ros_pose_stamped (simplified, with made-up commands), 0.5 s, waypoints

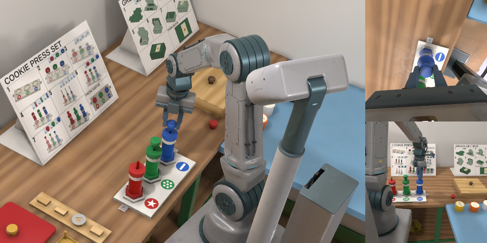R 396 -151 162, 0 0 -100, -88 -47 0, 30. Base. Camera -344 1019 1367, 39 -65 -65, -78 -61 13
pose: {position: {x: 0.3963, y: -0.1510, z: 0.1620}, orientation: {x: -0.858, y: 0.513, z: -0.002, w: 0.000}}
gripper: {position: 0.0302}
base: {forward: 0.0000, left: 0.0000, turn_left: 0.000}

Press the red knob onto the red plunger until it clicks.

pose: {position: {x: 0.3946, y: -0.1500, z: 0.1679}, orientation: {x: -0.858, y: 0.513, z: -0.003, w: 0.001}}
gripper: {position: 0.0452}
